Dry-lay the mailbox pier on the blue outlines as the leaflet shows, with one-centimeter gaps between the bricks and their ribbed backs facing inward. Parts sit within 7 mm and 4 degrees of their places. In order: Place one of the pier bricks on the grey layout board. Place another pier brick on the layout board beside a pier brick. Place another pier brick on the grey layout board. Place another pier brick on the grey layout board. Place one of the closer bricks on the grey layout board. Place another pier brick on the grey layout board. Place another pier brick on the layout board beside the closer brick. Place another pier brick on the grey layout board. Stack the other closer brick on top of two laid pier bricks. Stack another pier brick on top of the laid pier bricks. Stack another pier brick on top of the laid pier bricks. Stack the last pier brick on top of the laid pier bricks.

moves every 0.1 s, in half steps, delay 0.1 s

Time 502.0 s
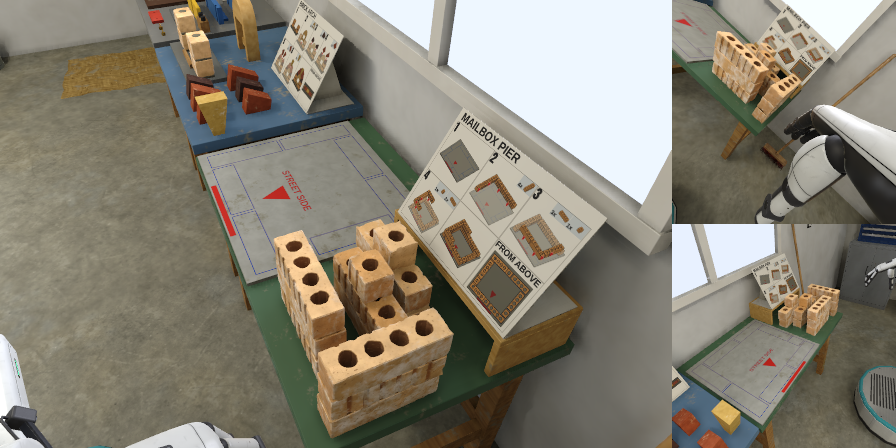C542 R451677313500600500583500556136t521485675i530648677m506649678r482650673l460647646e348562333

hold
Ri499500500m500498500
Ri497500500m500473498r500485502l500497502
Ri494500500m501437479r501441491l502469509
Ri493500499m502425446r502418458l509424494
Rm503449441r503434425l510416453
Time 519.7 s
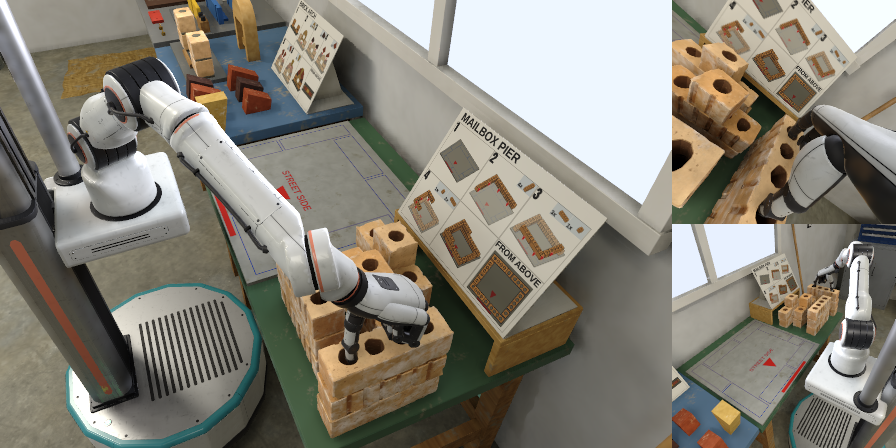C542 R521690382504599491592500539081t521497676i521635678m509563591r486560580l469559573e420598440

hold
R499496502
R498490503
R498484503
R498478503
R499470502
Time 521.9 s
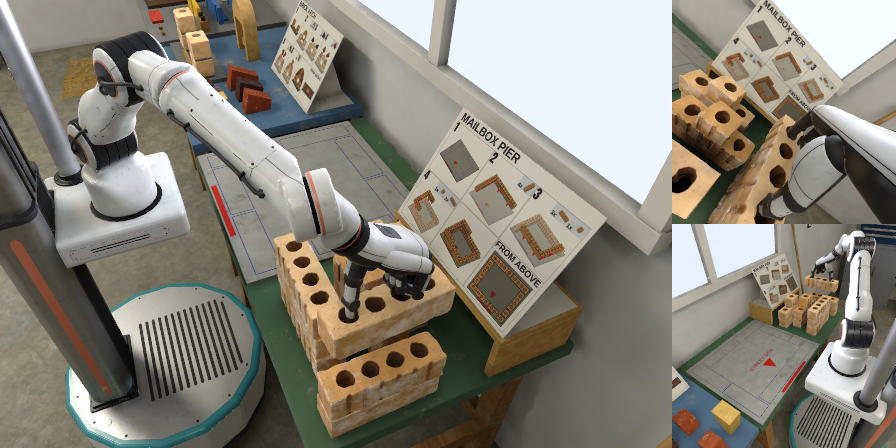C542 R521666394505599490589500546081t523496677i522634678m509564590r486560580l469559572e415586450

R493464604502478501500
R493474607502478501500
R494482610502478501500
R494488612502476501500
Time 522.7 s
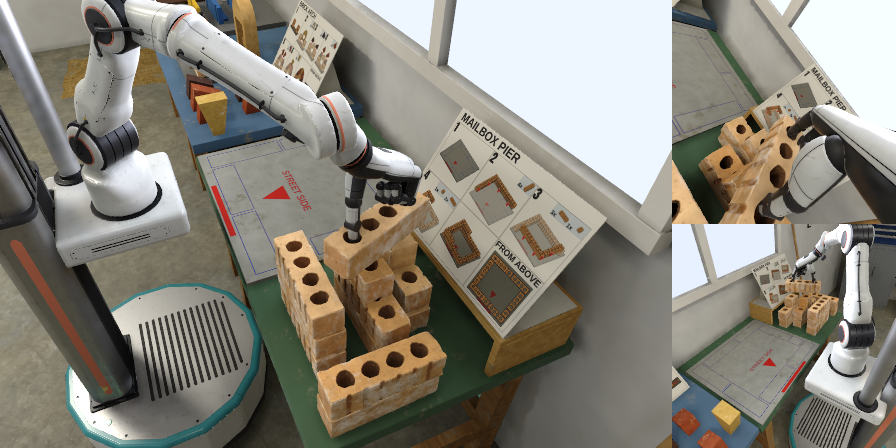C542 R520662440507599491568501574081t523496676i522634678m509564590r486560580l469559572e409574469

R493492614502476501500
R493492614502476501500
R494492612503478500500
R494492610503478500500
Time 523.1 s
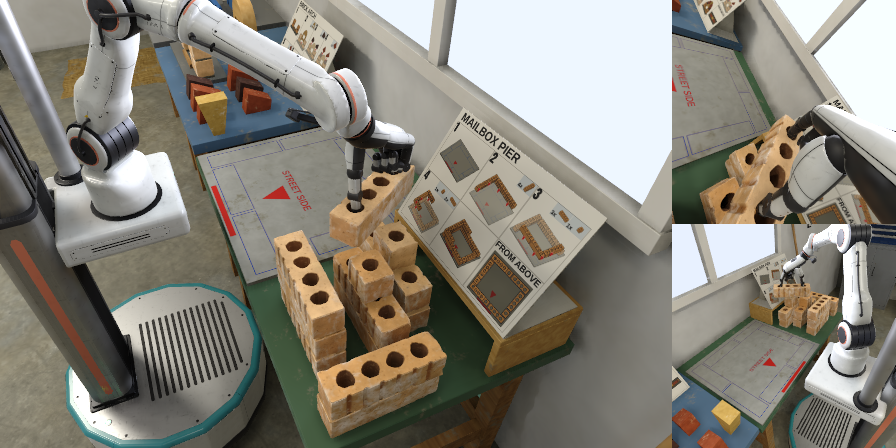C542 R520663466508599493553501585081t523497677i522634678m509564590r486560580l469559572e408572476

R491492613502476501500
R493492611502476501500
R494492610503478500500
R494492612503476500500
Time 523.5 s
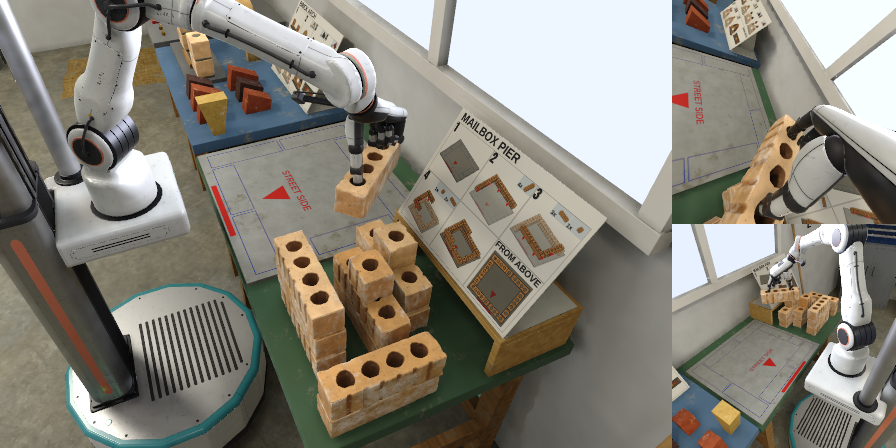C542 R519664490509599495537502593081t523497677i522634678m509564590r486560580l469559572e409571483

R494492612503476500500
R493492614503476500500
R494492610503478500500
R494492612503478500500
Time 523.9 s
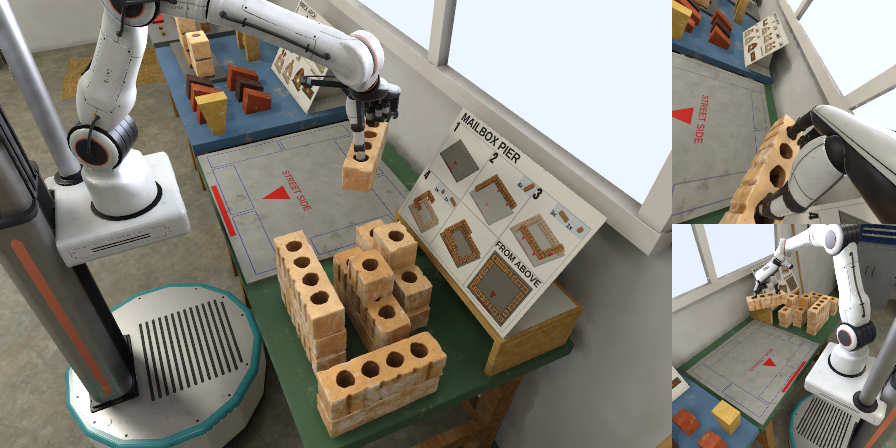C542 R518665515509599497520501598081t523497677i522634678m509564590r486560580l469559572e412572490

R494492612503476500500
R494492610503476500500
R495492608501478498500
R495492611503478500500
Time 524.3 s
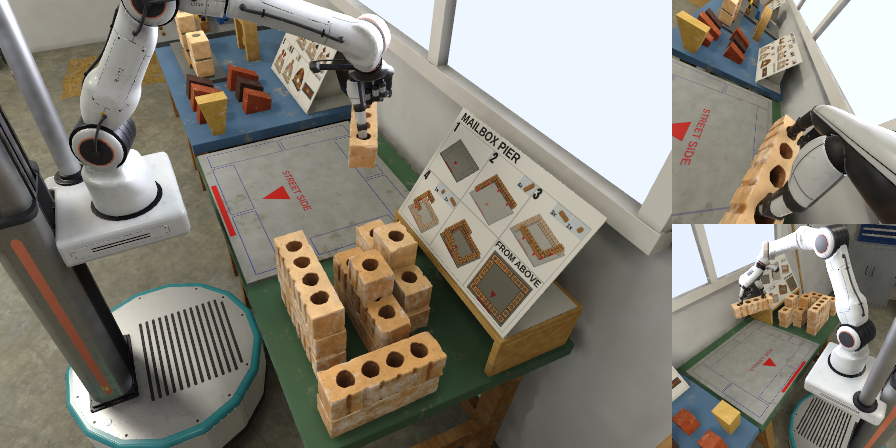C542 R518666540510600498502501600081t523497677i522634678m509564590r486560580l469559572e417576497

R494492610503478500500
R495496608503476500500
R495502605503478500500
R496514606503478500500
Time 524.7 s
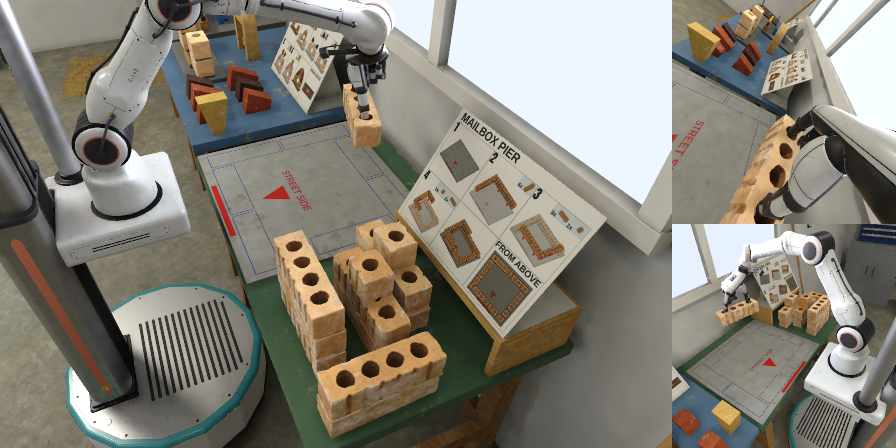C542 R517667564509600500484501599081t523497677i522634678m509564590r486560580l469559572e425583507

R498530598501480498500
R495544591504480498500
R497558575504484498500
R497568562504488498500
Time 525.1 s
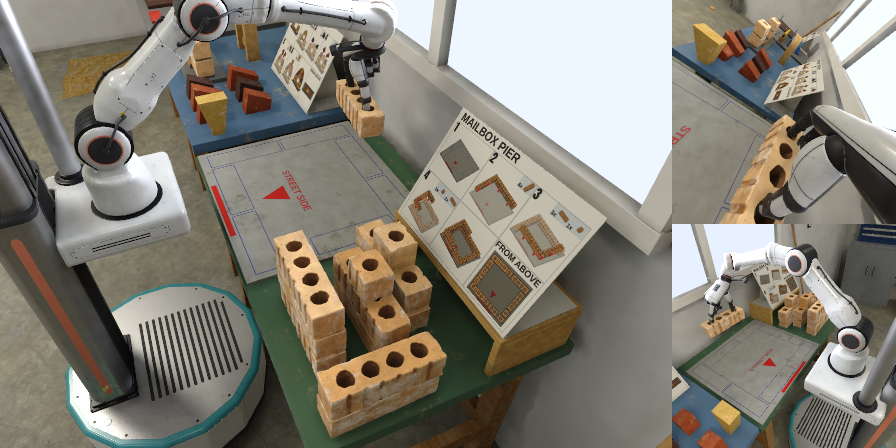C542 R517677586509600502469501595081t523497677i522634678m509564590r486560580l469559572e433595518

R498574543501490498500
R497568528501494498500
R499560514504496498500
R500554507504498498500
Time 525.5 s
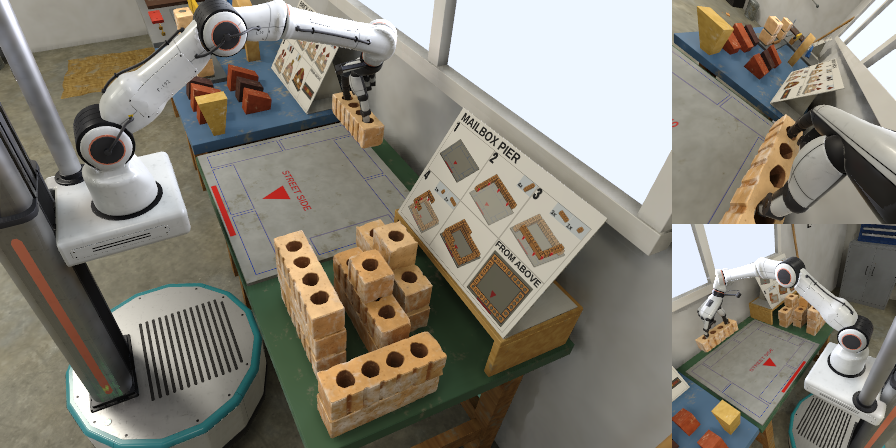C542 R517696596509600502462501593081t523497677i522634678m509564590r486560580l469559572e438605523

R500546503
R498536499
R500522497501500498500
R501512496
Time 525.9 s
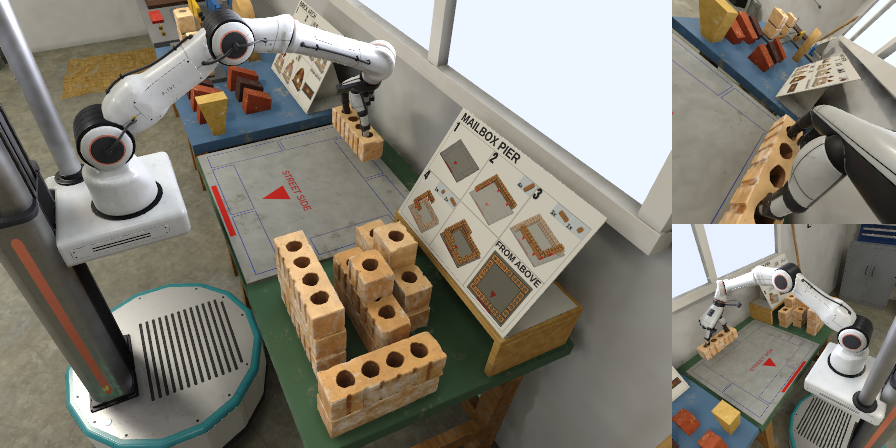C542 R516708597509600503462501592081t523497677i522634678m509564590r486560580l469559572e440609525

R500500497
R498494496
R497490498
hold
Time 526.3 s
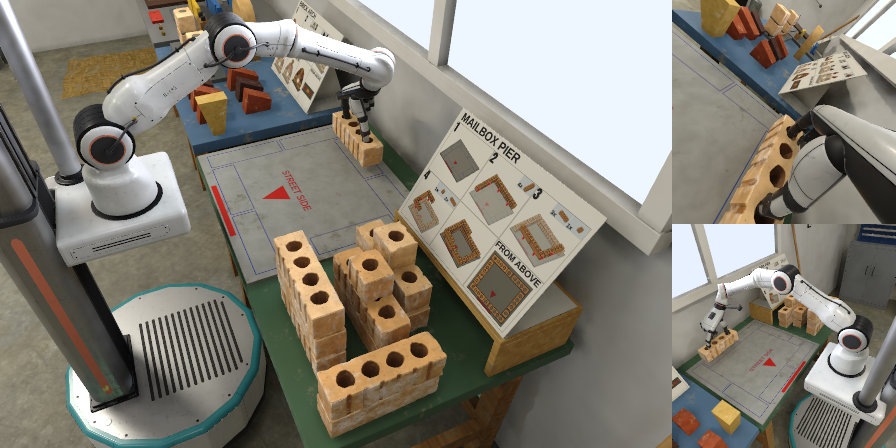C542 R517710597509600503461500592081t523497677i522634678m509564590r486560580l469559572e441610525

hold
hold
hold
R499486494
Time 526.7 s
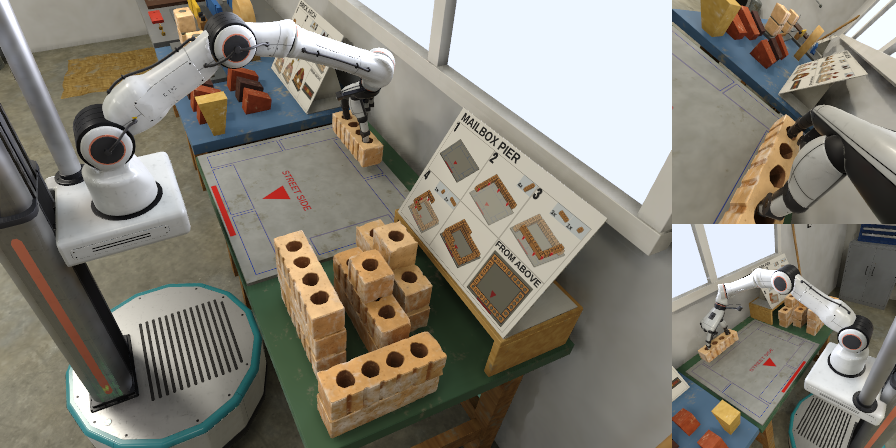C542 R517711597509600503461500592081t523497677i522634678m509564590r486560580l469559572e441610525

R499486492
hold
hold
hold
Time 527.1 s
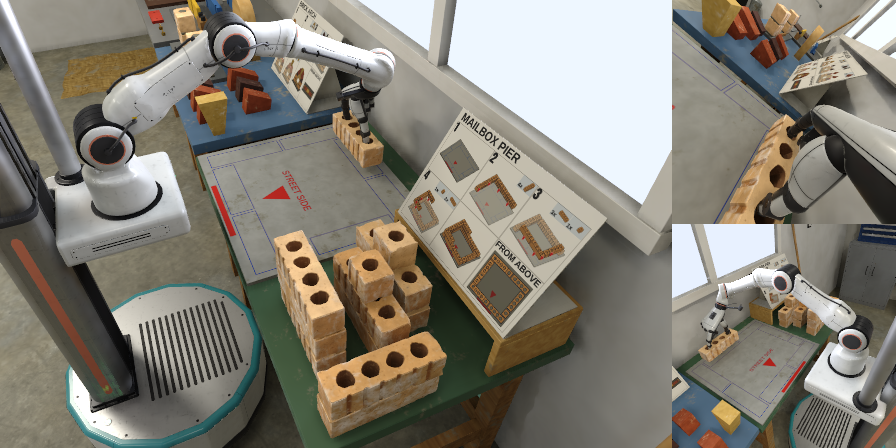C542 R517710597509600504462500592081t523497677i522634678m509564590r486560580l469559572e441609524

R500500500
R503516502
R502530501
R501528498501500498500
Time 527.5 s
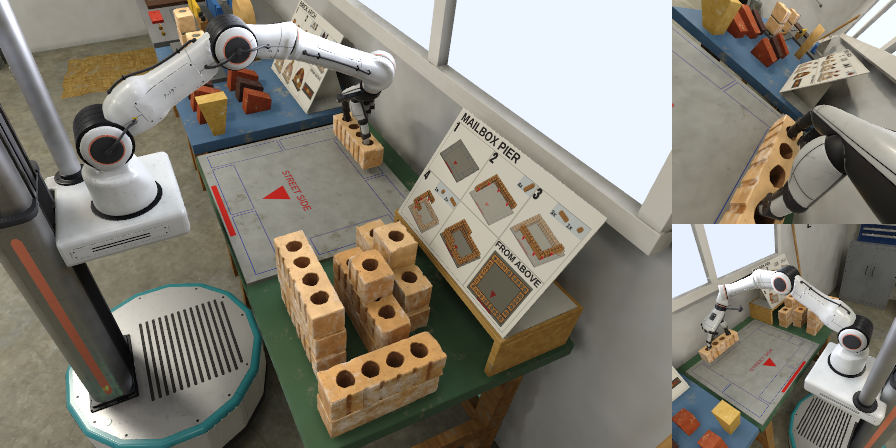C542 R517715597509600503461500592081t523497677i522634678m509564590r486560580l469559572e442613525

R498520496
R497508498
R498498499
R500496497
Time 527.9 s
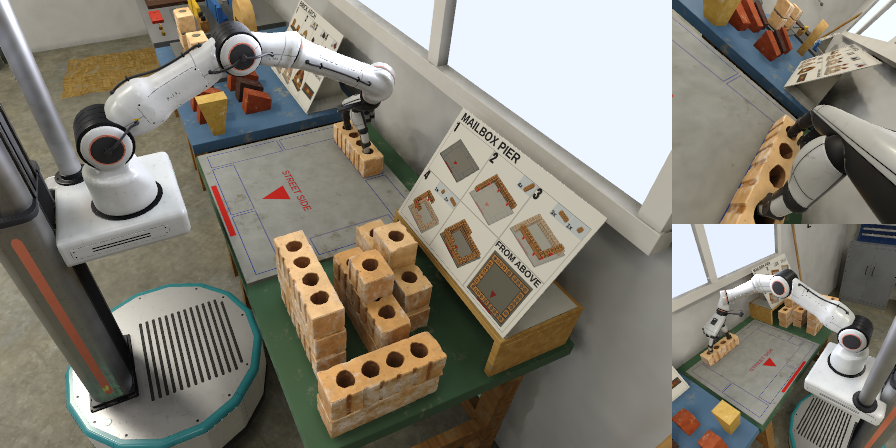C542 R517720597509599504462500592081t523497677i522634678m509564590r486560580l469559572e443615526

hold
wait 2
R500504497t499515501i500486501
R498502499t500499500i500499500
R498500499i500501500
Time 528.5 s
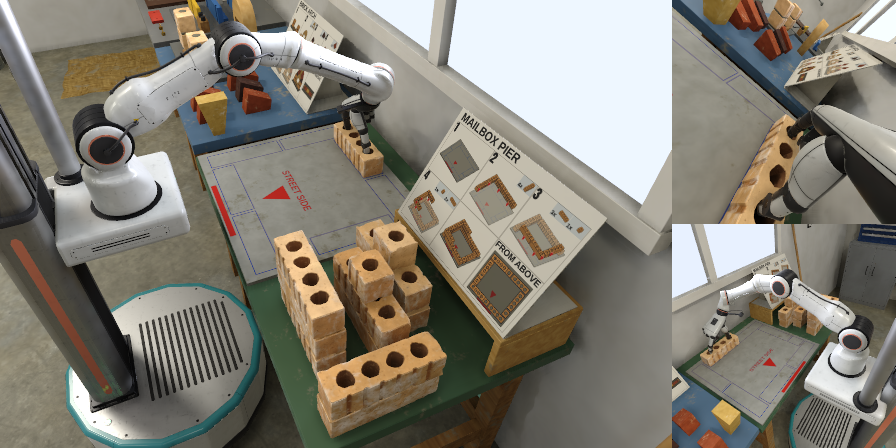C542 R518721597510599504462500592083t523496676i522635678m509564590r486560580l469559572e443615526

Rt500499500i500501500
Rt500499500i500502500
Rt500498500i500502500
Rt500498500i500502500
Rt499499500m500499505r500498503l500499502
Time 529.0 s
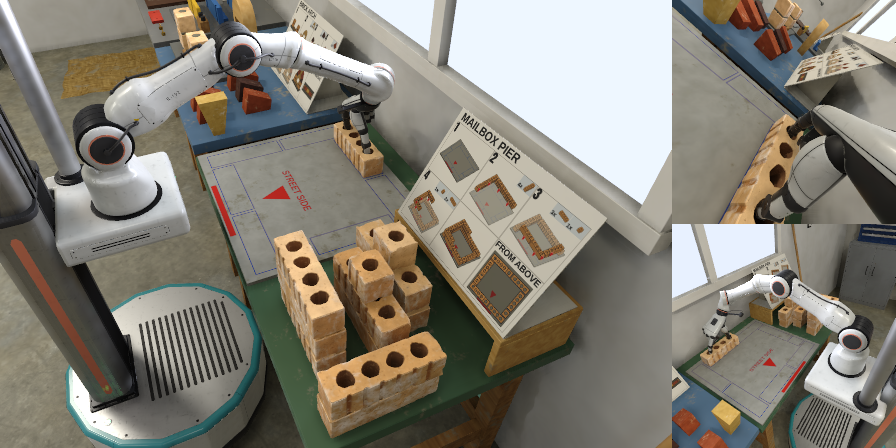C542 R518721597510599504461500592088t523492676i522639678m509564590r486560580l469559572e443615526

Ri499501500m500499508r500499505l501497507
Rt498501500m500500508r500499504l500499506
Rm500500508r500498509l500499503
Rm500499507l501500502
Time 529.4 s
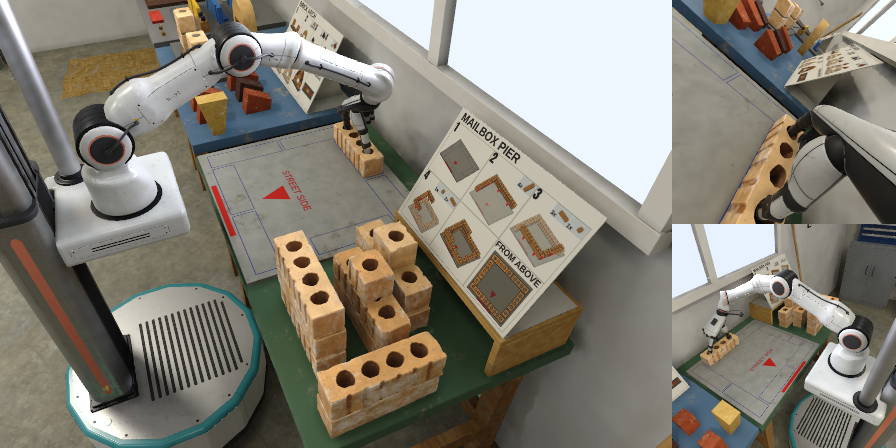C542 R518721597510599504461500592088t522492676i522640678m509563600r486558587l469557579e443616526

Rr500499506l501500502
Rl501500502
R498488499m500500501r500500502l500500502
R498468499l500500502
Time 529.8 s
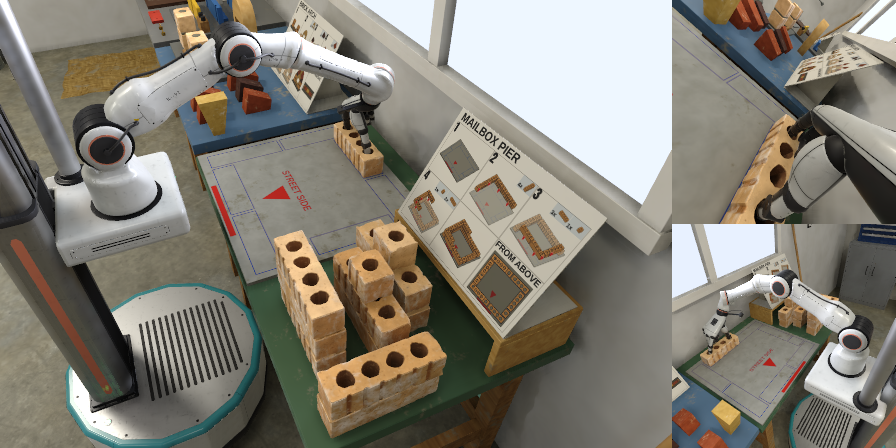C542 R517720597510599504461500592087t522493676i521640678m509562605r486557593l469557581e443615526

R500452483500502500500l500500502
R500446456500508500500
R499450427502514501500l501499501
R500458406500520503500l501499501
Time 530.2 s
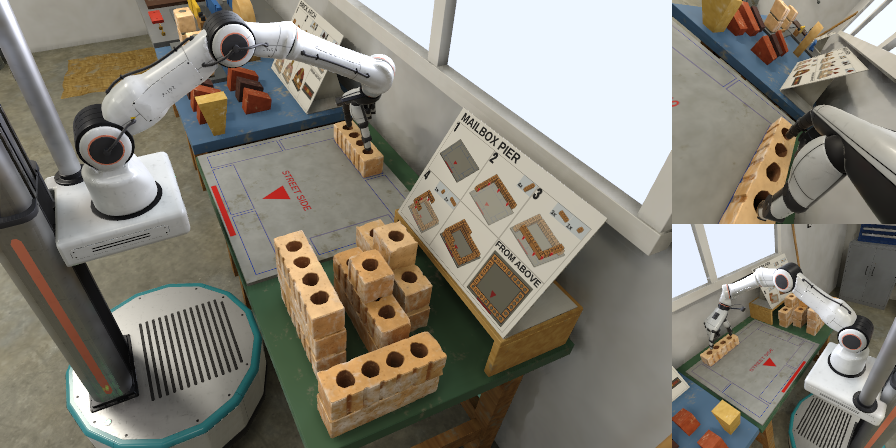C542 R518710589510599504467500594087t521493676i521640678m509562605r486557594l469556583e439604520

R500466396498522503500l501499501
R501472391498522503500
R501472391499522502500
R499474390498522503500
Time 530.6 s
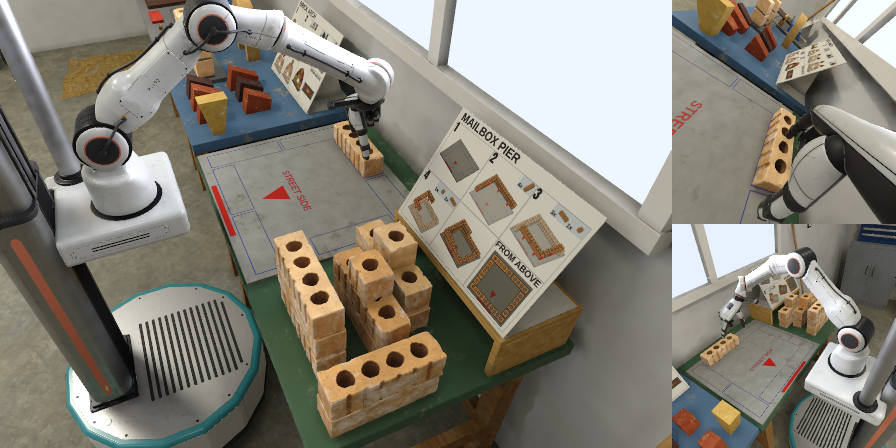C542 R518704565510600502484500599087t521493676i521640678m509562605r486557594l470555584e434592508

R500474388498522503500
R500476388498524503500
R501476391498522503500
R502476390498522503500
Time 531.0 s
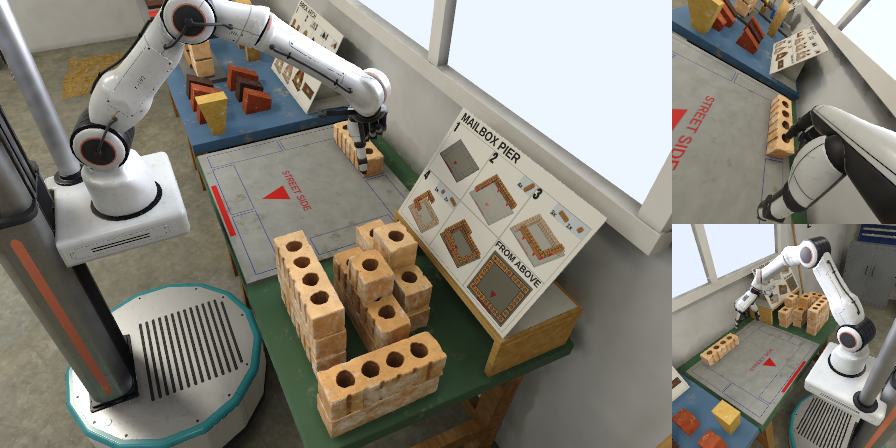C542 R518698541508600500501499600087t521493676i521640678m509562605r486557594l470555584e428584497

R502476390499522502500
R501476391499522502500
R500474388498524503500
R502474390498524503500
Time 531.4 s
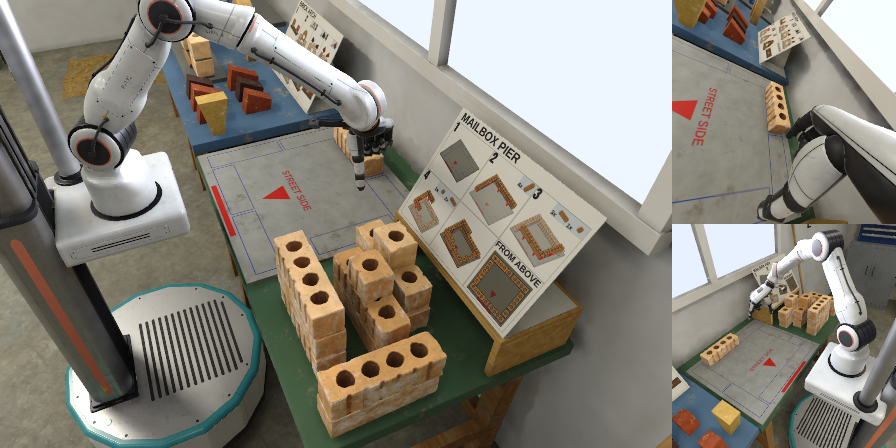C542 R518693517507600500519499598087t521493676i521640678m509562605r486557594l470555584e422579488

R501476391498522503500
R501476391498522503500
R502476390499522502500
R502476392499522502500
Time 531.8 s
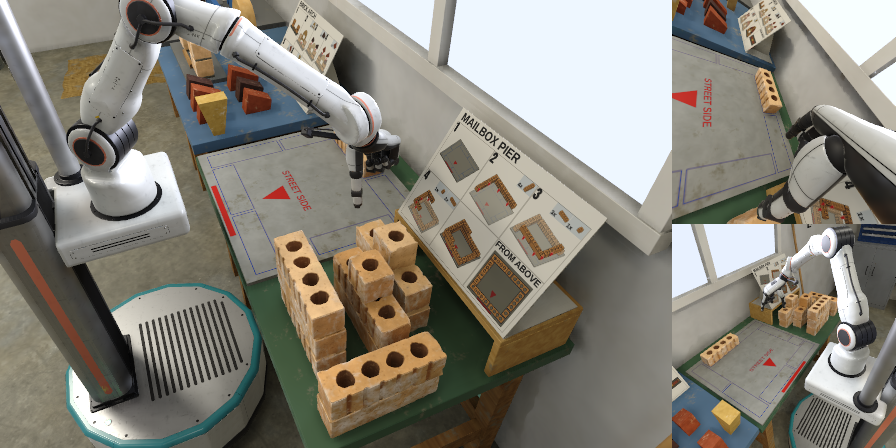C542 R518688492506600499536499593087t521493676i521640678m509562605r486557594l470555584e418577480

R502476392499522502500
R502474390499522502500
R500474388499524502500
R501476391499524502500
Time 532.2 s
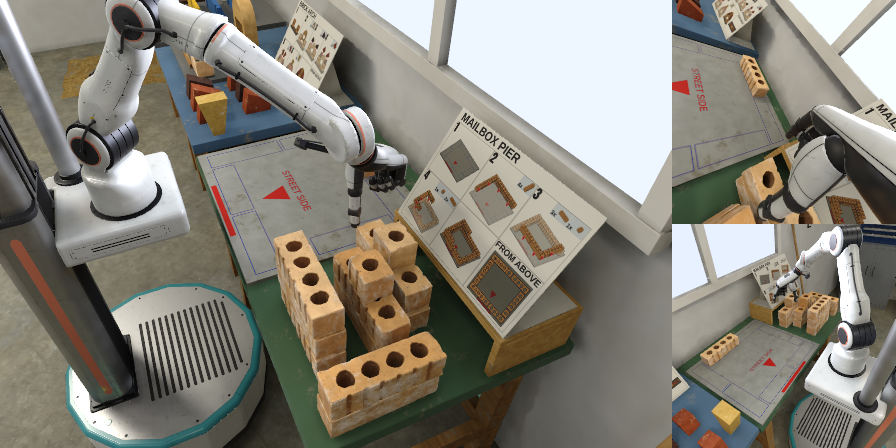C542 R519683468504600499551499586087t521493676i521640678m509562605r486557594l470555584e416577472

R501476391499522502500
R502476392499522502500
R502476392499522502500
R499476393499522502500
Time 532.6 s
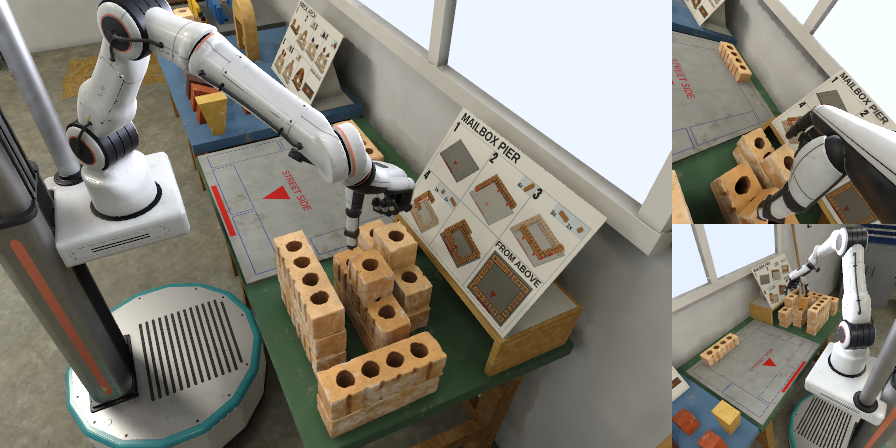C542 R519678444503600499565499576087t521493676i521640678m509562605r486557594l470555584e415579464

R499474393499522502500
R501476391499522502500
R502478390499524502500
R501480394499524502500
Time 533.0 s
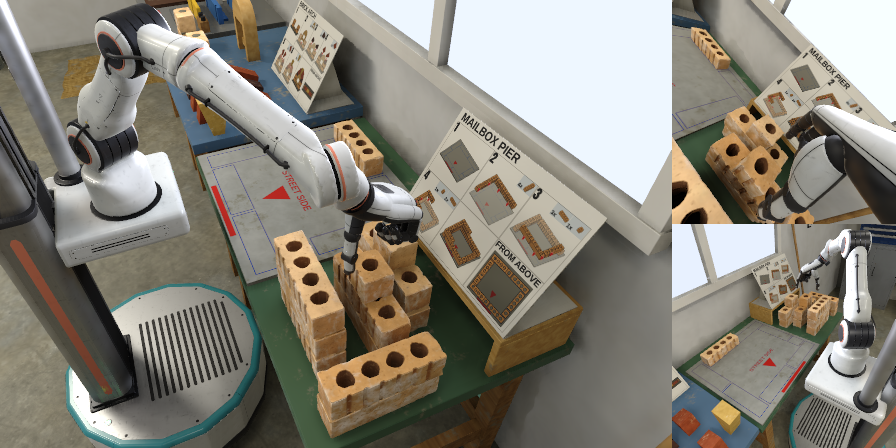C542 R519673420501600499577500563087t521493676i521640678m509562605r486557594l470555584e416584455

R501486391498524499500
R501498391498522499500
R499516393500522500500
R500536398500522500500
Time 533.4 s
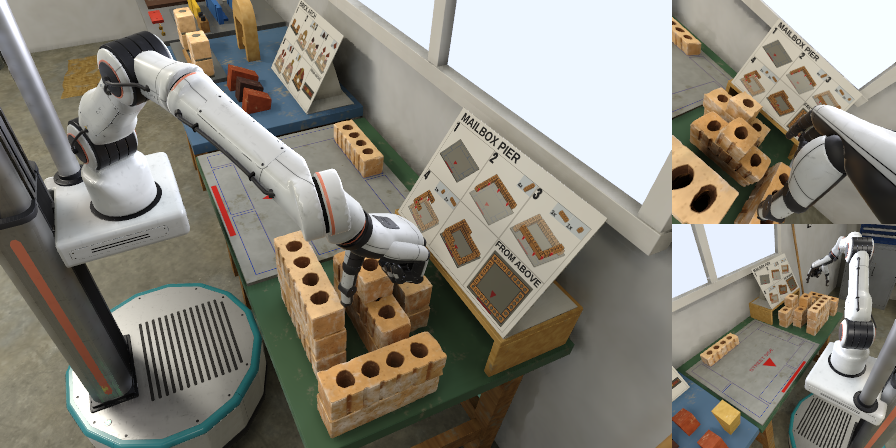C542 R519673396500600500587500549087t521493676i521640678m509562605r486557594l470555584e418593444

R499556417497518500500
R501570441496512499500
R502574464497508498500
R501568481
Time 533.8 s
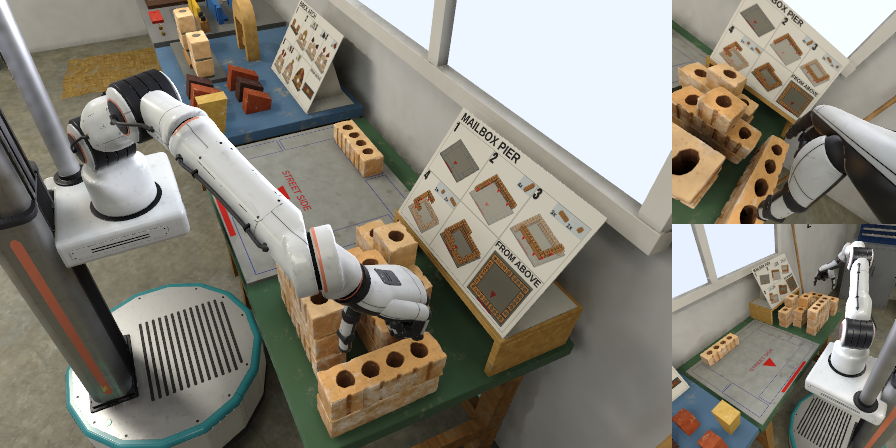C542 R520687381499600501592500539087t521493676i521640678m509562605r486557594l470555584e421604436

R499552494498502499500
R498538499
R499524502
R499512502
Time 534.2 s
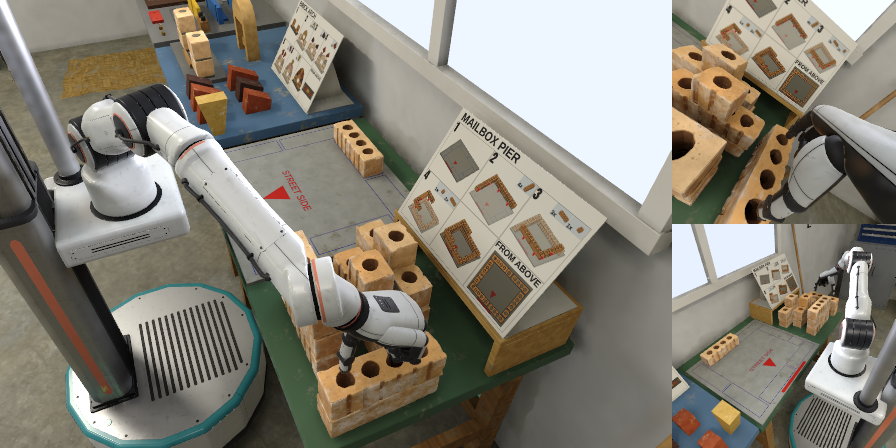C542 R520696380500600500592500538087t521493676i521640678m509562605r486557594l470555584e422607435

R499504502498500499500
hold
hold
hold
hold
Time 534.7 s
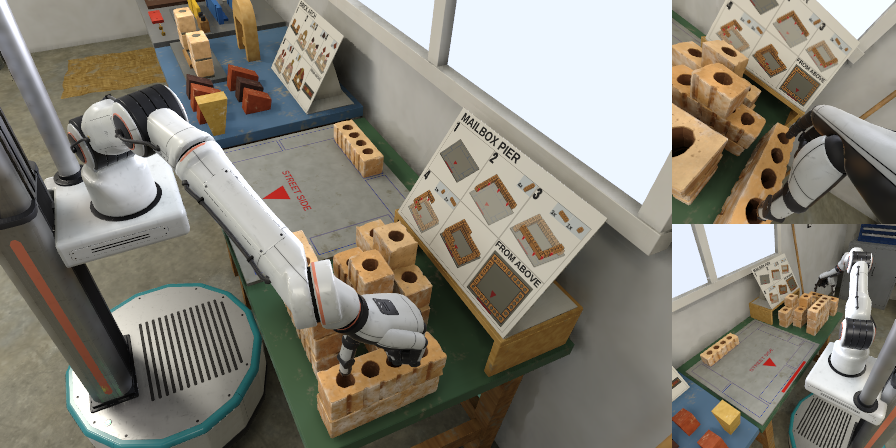C542 R520697380500600500592500538087t521493676i521640678m509562605r486557594l470555584e422607435

hold
hold
hold
R499498504
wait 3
R499516504t500503500i500497500
R501534506t500508501i500493501m500500499r500500499
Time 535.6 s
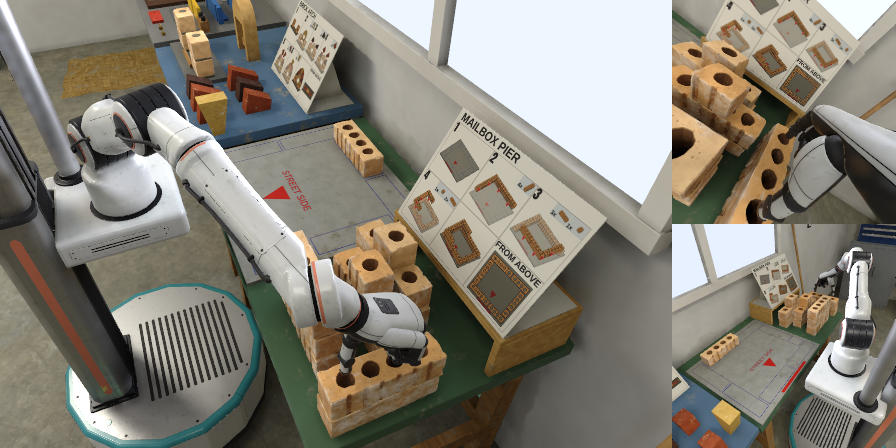C542 R520697380500600500592500538087t521493676i521640678m509562605r486557594l470555584e422607435

R501536506t500504500i500498500m500500501
R499524502t500505501i500497501m500500501
R499516502t500507501i500494501m500500497r499501497l500501498
R498518503t500501501i500498500m500500499r499500500l500500501
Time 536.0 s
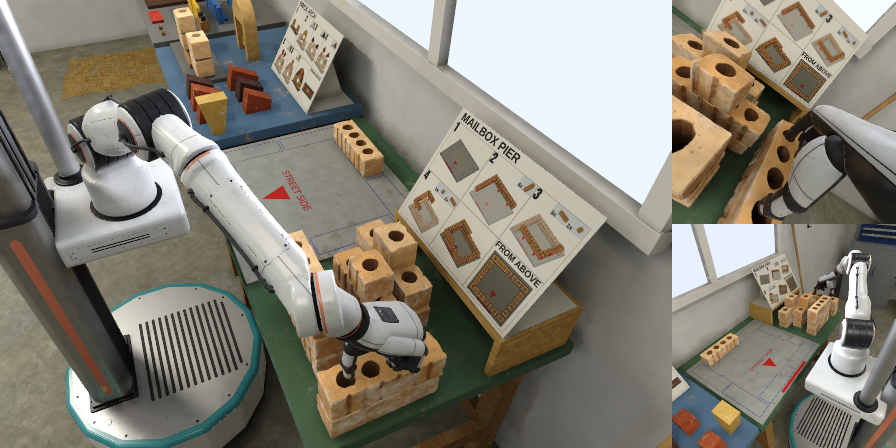C542 R520704381500600500592500538081t521497676i521636678m509562606r486557593l470555584e423609434

R498518503t500505500l500500501
R499518502t500510501i500494501m500500499r500500499l500500499
Rt500514501i500490502m500500495r500500496l501500496
Rt500512502i500491502r500500496l501501496
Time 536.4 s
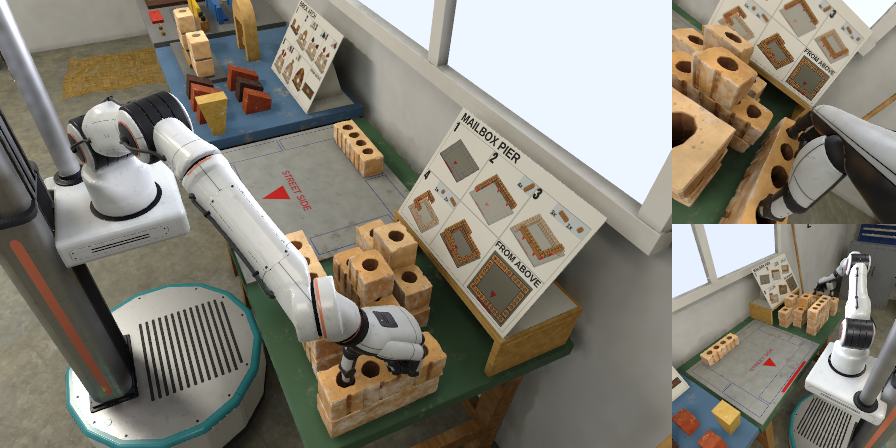C542 R520707381500600500592500538082t522496676i521637678m509562603r486557592l470556583e424610434

Rt500510501i500493501m500500495r500500496l501501496
Rm500500496r500501496l501501497
Rt500514502i500490502m500500496r500501496l501501497
Rt500523502i500481502m500500496r500501496l500501497
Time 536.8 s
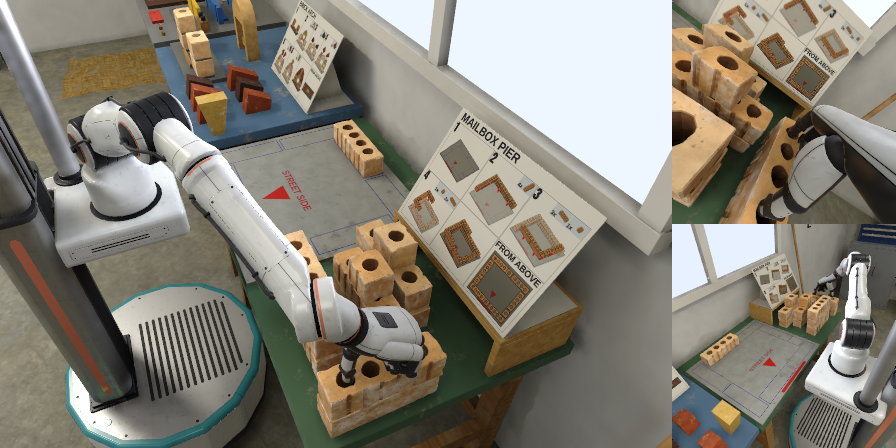C542 R520707381500600500592500538081t522496676i521636678m509562597r486557587l470557578e423610434

Rt500531501i501473502m500500496r500501496l500501497
Ri501473502m500501496r500501497l500501497
Rr500501497l500501497
Ri501473502m500502498r500502498
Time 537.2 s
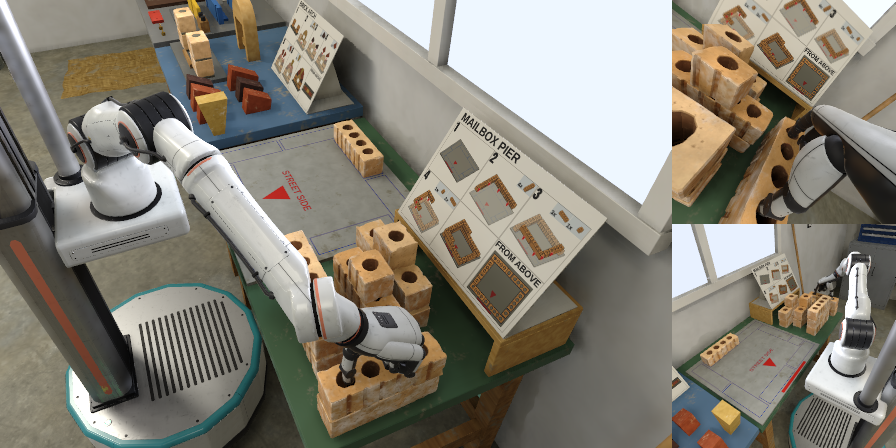C542 R520707381500600500592500538080t522497676i521635678m509563591r486558582l469559574e423610434

Rm500501498r499502498
hold
R500498503
R500492503
R500484503
